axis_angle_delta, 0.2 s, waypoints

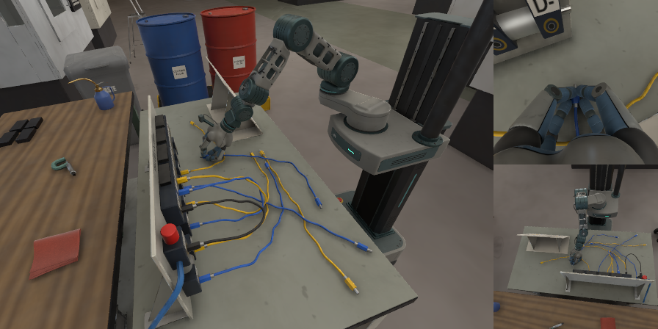R 665 -170 27, 59 -23 -78, -77 -46 -44, 12, tips 0 -9 159, 12 0 159, 0 23 157, -23 0 157. Base. Camera 693 653 632, -18 -74 -65, -96 28 -6

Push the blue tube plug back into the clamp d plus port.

position: 0.0 0.0 0.2; gripper: 0.5; thumb: 0.0 0.5 -0.3; index: -0.8 0.0 -0.5; middle: 0.0 -0.5 -0.2; ring: 0.5 0.0 -0.2
base: 0.0 0.0 0.0
